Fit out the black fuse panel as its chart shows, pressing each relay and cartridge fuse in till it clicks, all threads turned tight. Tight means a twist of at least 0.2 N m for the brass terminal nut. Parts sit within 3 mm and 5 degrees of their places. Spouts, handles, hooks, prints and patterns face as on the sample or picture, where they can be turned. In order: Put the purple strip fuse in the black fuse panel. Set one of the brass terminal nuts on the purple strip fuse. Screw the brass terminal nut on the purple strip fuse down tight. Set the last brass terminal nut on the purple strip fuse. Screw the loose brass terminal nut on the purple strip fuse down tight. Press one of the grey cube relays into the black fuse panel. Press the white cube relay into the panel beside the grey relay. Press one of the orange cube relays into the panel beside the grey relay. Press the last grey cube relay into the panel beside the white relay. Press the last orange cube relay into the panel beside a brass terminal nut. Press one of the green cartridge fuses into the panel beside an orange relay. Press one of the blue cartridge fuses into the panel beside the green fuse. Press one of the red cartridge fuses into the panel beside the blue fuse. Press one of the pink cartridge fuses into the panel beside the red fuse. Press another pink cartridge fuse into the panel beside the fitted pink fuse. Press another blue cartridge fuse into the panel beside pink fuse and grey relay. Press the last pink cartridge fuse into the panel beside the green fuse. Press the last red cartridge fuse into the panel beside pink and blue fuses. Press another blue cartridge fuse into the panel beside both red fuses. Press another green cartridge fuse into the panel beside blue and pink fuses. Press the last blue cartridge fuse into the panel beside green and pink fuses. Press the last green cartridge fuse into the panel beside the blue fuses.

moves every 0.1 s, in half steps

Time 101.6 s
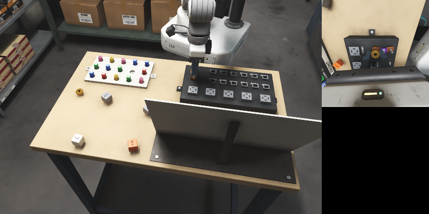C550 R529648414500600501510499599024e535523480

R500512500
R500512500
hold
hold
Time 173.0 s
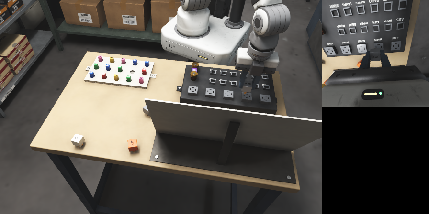C550 R570644389499600500598501481026e549530463

R518528497
R503516500500500497500
hold
hold
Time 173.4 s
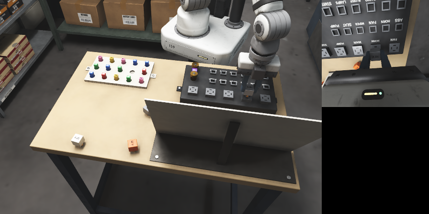C550 R571647389500600500598500482026e550531460

R500500500
hold
R503500503
R505502504500502500500
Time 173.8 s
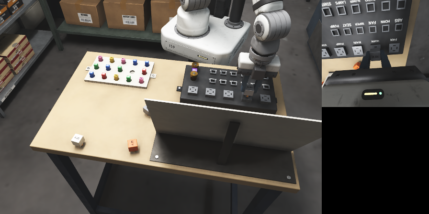C550 R572647389500600500598500481026e550531460

R503508503
R502514501
R499522502
R499526502
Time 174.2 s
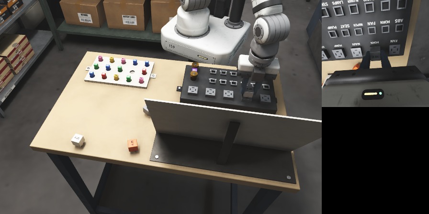C550 R572650389500600499598500481026e551532459

R500532500
R500538500
R500536500
R500532500
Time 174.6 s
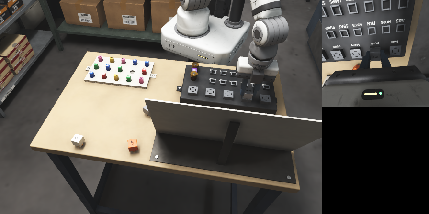C550 R572651389500600499598500481026e551532458

hold
hold
R500512500
R500500500
R500496500
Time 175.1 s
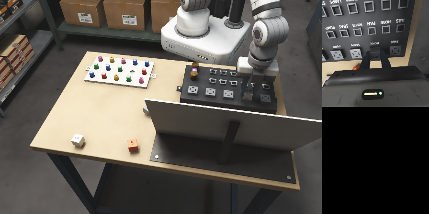C550 R572651389500600500598500481026e551533458

R500496500500500500511
hold
hold
hold
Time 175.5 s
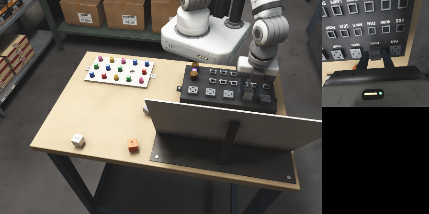C550 R572651389500600499598500481037e551532458

R499494502
R497472500
R486448499500496500504
R457442493500490500500
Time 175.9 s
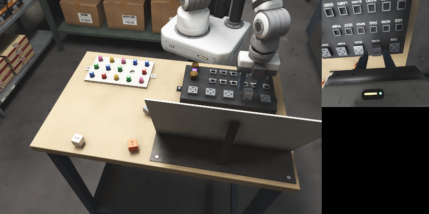C550 R570644389500600499598500482041e550531461

R423456487500482500500
R397482481502472501500
R385500479502466501500
R383512480502462501500
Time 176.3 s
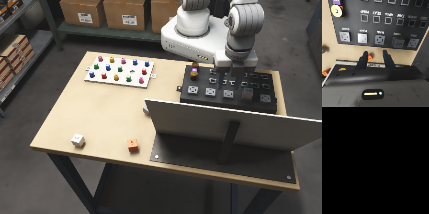C550 R550641385500600500600500502041e542529463

R383514480500462500500
R383514480500462500500
R381514478499462502500
R381514478499462502500
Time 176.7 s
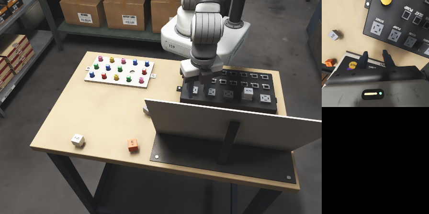C550 R526644381500600500596500528041e534531459

R381514478499462502500
R381514478500462500500
R382512477500462503500
R384512475500462503500
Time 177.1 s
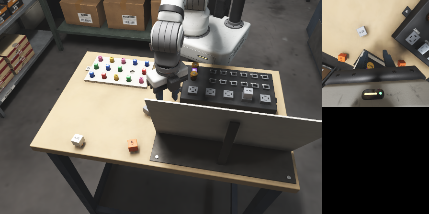C550 R502646377500600500585500552041e524535453

R385512474499462502500
R383514470500462500500
R384514465500462500500
R385514461499462502500
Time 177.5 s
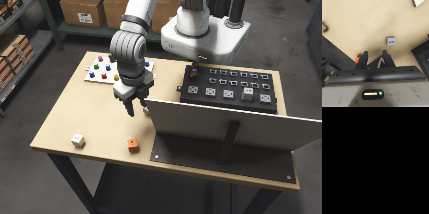C550 R479649370501600500569499573041e512542446

R387512458499462502500
R387512458499462502500
R389512456500462500500
R389514456500462500500
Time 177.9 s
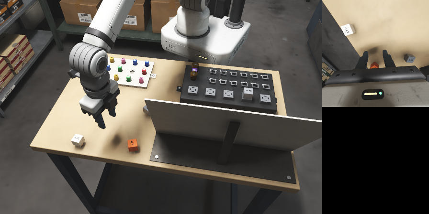C550 R456652362501600500547500588041e500554438

R389514456499464502500
R397516458499472502500
R409516463499482502500
R436522474
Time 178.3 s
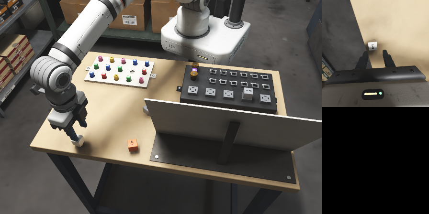C550 R436655354501600500531500595041e488573430

R461524484499496502500
R484516495
hold
R500500500
R501498498
